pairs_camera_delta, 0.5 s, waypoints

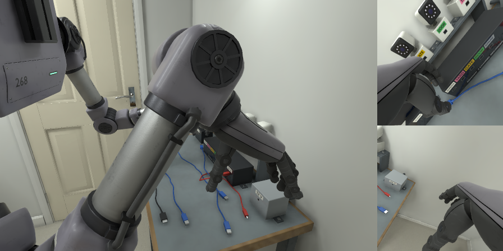R 97 98 343, 0 93 37, 99 -4 11, 96, tips 15 -12 123, 26 105 124, 5 106 125, -16 106 122, -40 102 103. L 57 36 984, 1 86 51, -99 6 -8, 46, tips 15 -17 124, 23 -77 126, 5 -77 125, -11 -40 66, -27 -38 60. Base. Camera 514, 0 -93 -37

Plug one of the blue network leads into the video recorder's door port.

R: position x=+0 y=+0 z=+0 | L: position x=+6 y=+31 z=+66 rotation rx=-3.8 ry=-13.4 rz=-5.2 thumb thumb_x=+0 thumb_y=+0 thumb_z=+0 index index_x=+0 index_y=+0 index_z=+0 middle middle_x=+0 middle_y=+0 middle_z=+0 ring ring_x=+0 ring_y=-1 ring_z=+0 little little_x=+0 little_y=+0 little_z=+0
